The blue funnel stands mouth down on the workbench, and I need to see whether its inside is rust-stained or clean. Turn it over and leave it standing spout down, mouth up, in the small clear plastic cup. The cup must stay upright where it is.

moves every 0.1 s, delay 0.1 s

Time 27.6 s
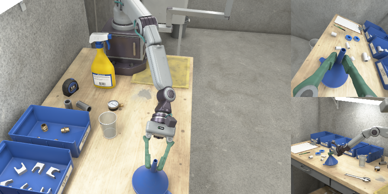C541 R507651351482550415402484512016

R505494503507491511500
R504495504507492510500
R504496504507493509500
R503498503505495506500
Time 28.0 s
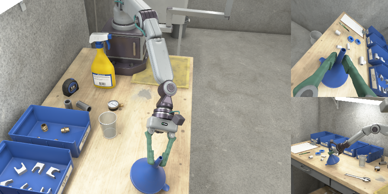C541 R509649352484557419405469497016

hold
R499500500500499501500
hold
hold
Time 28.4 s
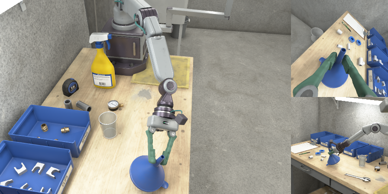C541 R509649352485557419406466494016

R502499502503497505500
R504498505507493510500
R505498506508491512500
R504499506509490512500
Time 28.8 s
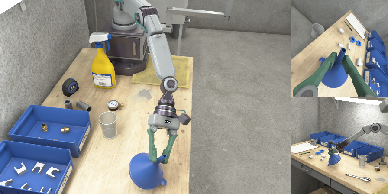C541 R511648354484562423412457483016

R504500507509490513500
R504501508509490513500
R504502508509490513500
R504503508509490513500
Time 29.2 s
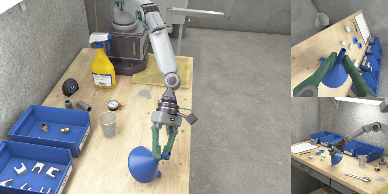C541 R512649357483569430425445464016

R504504509509489513500
R503505510510490513500
R502506510510490513500
R502507510509490513500
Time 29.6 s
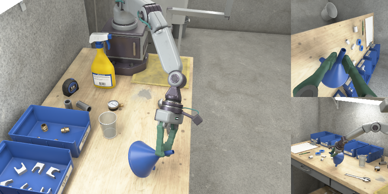C541 R514651362479575437444439445016

R502507510508490513500
R501506510509490514500
R500507510509490514500
R500508511509490513500
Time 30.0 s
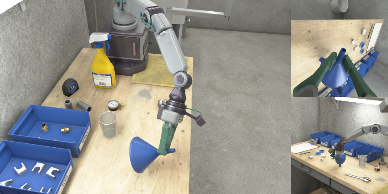C541 R514654366473578444466438429016

R500509512509491513500
R500509512508491513500
R499509511508490513500
R498510512509490513500
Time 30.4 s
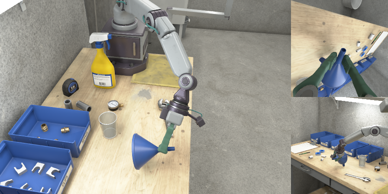C541 R514658371465579450490443418016

R498510512509490513500
R498510512509490513500
R497510512508491513500
R497510513508491513500
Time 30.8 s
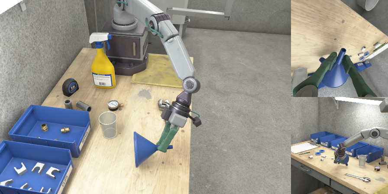C541 R513662377456578455513455411016

R497510513508490513500
R496509513508490513500
R495509512508491513500
R495509512508491513500
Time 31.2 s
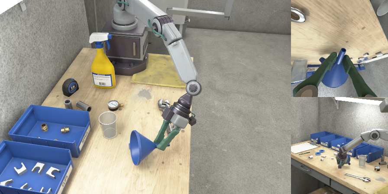C541 R511667382448574457534471410016

R496508511508491512500
R496507510507492510500
R496506509505494508500
R496505508504495507500
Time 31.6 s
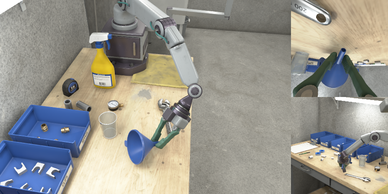C541 R510670387442569458548487413016

R497504506504495507500
R498504505504496506500
R498504504503497505500
R498504504502497504500
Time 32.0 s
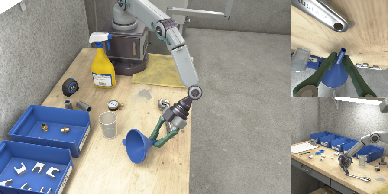C541 R508672389438566458554497416016

R498504503502497503500
R499504502501498502500
hold
hold
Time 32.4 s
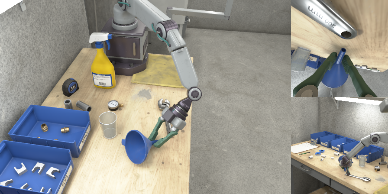C541 R508673390437565457557500418016

hold
R500503500
R500506500500500501518
hold
R499502500
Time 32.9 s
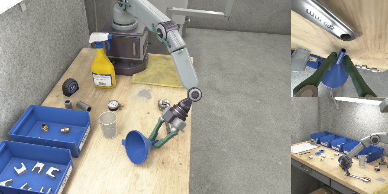C541 R508675390437565457557500418030

hold
R500499500
R502493501
R504486503
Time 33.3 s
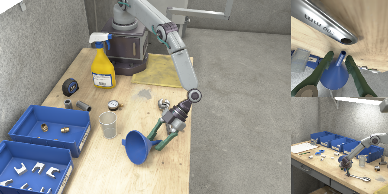C541 R508674390437564457557500418034

R504476505500503497500
R502470506501507493510
R499473504502511490500
R497481503503513489500
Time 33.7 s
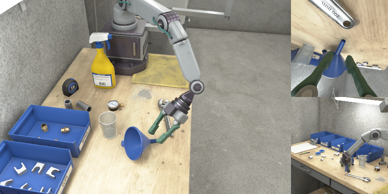C541 R509664392439569462551497414041

R495485502503513488500
R494486502503513488500
R493487501502513488500
R493487500502513488500
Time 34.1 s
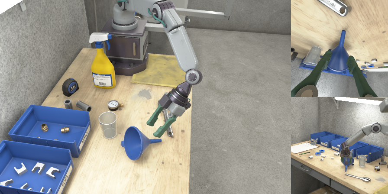C541 R507657393447581476532493405044

R493488500503513488500
R492489500503513488500
R491490500502513488500
R491490499502513488500
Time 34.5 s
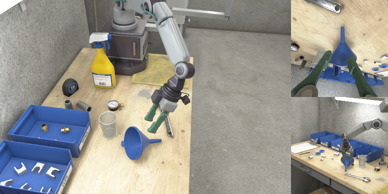C541 R504652393459591489511493401044

R490491499502513488500
R490492499503513488500
R490493499503513488500
R490494499502513488500
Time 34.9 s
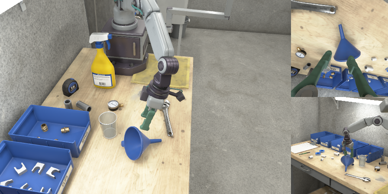C541 R500648393476597499489496401044

R491494498502513488500
R491494498503513488500
R491496499503513488500
R492497499502513488500
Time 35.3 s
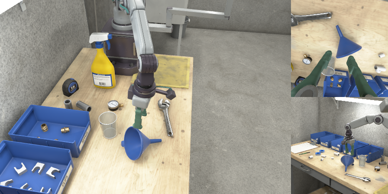C541 R495645392495600505469504405044

R492497498502513488500
R492498498502513488500
R494499498502513487500
R495500498503513487500
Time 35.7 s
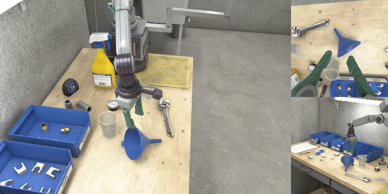C541 R492644391515599507453514413044

R495500499503513488500
R496501499502513488500
R497502499502512489500
R498504499502511490500
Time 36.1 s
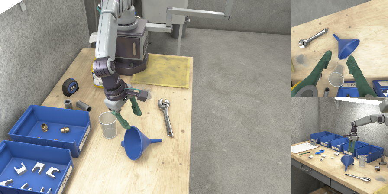C541 R490644391535594506440527425044

R500505499501508492500
R501505499501505495500
hold
hold
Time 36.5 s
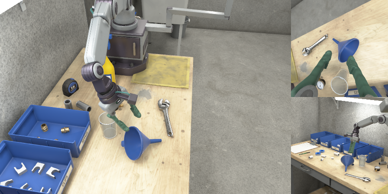C541 R490646390545589504436535432044

hold
R503506501
R506514502
R510523502501501500500
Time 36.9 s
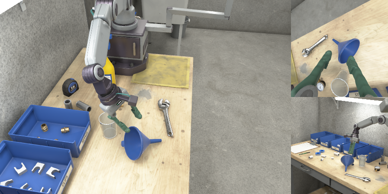C541 R492649391544589504435535432044

R513528501
R512525501
R508517501
R504508500
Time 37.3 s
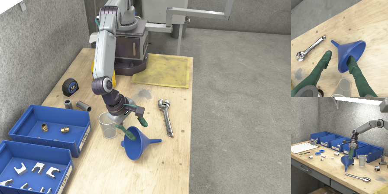C541 R496659391545589504435536433044

R501502500
hold
R500499500501500500460
R500500500501500500460
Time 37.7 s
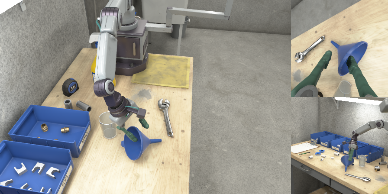C541 R497660391545589505435536433044

R500500500500500501460
R500500500500500500467
hold
hold
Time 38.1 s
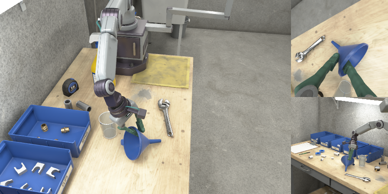C541 R497660391544589505435536433002

R500499500
R500494500
R499488501
R498479502499501502500
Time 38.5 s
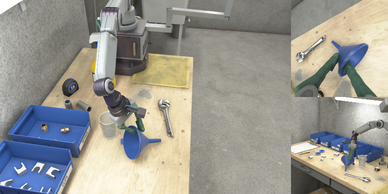C541 R497657391545589505435536433002

R498473502
R499481501500500502500
R499494501
hold
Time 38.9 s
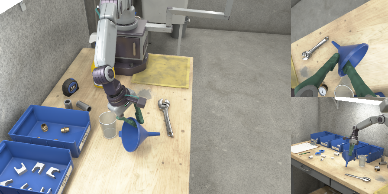C541 R496650392542591504433533433002

R500500500
R500497500500501500500
R499486503499503505500
R497475506498504512500
R495473508497505515500
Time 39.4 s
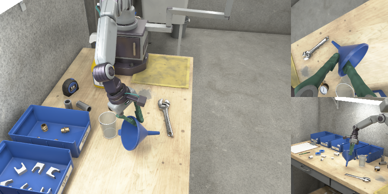C541 R495645393537593501430529435002

R494476509497506516500
R493479510497506516500
R492481511497506516500
R491484512497506517500
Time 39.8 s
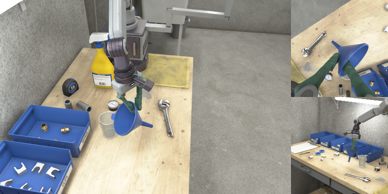C541 R493635397513599495420508441002

R490487512497506517500
R489489511497506516500
R488491512497506516500
R488493512497507517500
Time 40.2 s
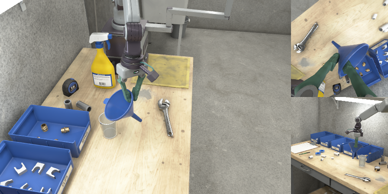C541 R488630402488599490416484449002

R488494512497507517500
R488497511498506516500
R488499511498506516500
R489501510497507517500
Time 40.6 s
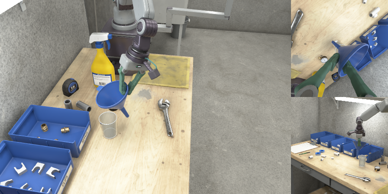C541 R483628408462592488418461458002

R491502509497507517500
R492503507497506515500
R492504506497505514500
R494505505498504510500
